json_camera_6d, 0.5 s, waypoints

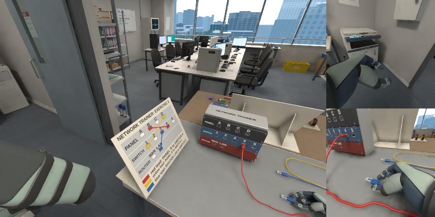R 538 374 571, -68 36 64, 46 -47 75, 10, tips 13 23 104, 13 56 105, 5 36 62, -8 34 55. L -412 241 396, -58 24 78, 68 -37 63, 19, tips 13 -17 104, 13 -61 105, 6 -37 62, -8 -34 56. Base. Camera 1516, 0 -85 -52
{"right": {"position": [0.538, 0.374, 0.571], "rotation": [-0.568, -0.808, -0.157, 0.461, -0.470, 0.753], "gripper": 0.010, "thumb": [0.013, 0.023, 0.104], "index": [0.013, 0.056, 0.105], "middle": [0.005, 0.036, 0.062], "ring": [-0.008, 0.034, 0.055]}, "left": {"position": [-0.412, 0.241, 0.396], "rotation": [-0.441, -0.896, -0.054, 0.684, -0.375, 0.626], "gripper": 0.019, "thumb": [0.013, -0.017, 0.104], "index": [0.013, -0.061, 0.105], "middle": [0.006, -0.037, 0.062], "ring": [-0.008, -0.034, 0.056]}, "base": [0.000, 0.000, 0.000]}

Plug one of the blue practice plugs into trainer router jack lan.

{"right": {"position": [0.538, 0.379, 0.574], "rotation": [-0.568, -0.808, -0.156, 0.461, -0.469, 0.753], "gripper": 0.015, "thumb": [0.012, 0.019, 0.105], "index": [0.013, 0.059, 0.105], "middle": [0.005, 0.036, 0.062], "ring": [-0.009, 0.033, 0.055]}, "left": {"position": [-0.412, 0.241, 0.396], "rotation": [-0.441, -0.896, -0.054, 0.684, -0.375, 0.626], "gripper": 0.019, "thumb": [0.013, -0.017, 0.104], "index": [0.012, -0.062, 0.105], "middle": [0.006, -0.037, 0.062], "ring": [-0.008, -0.034, 0.056]}, "base": [0.000, 0.000, 0.000]}
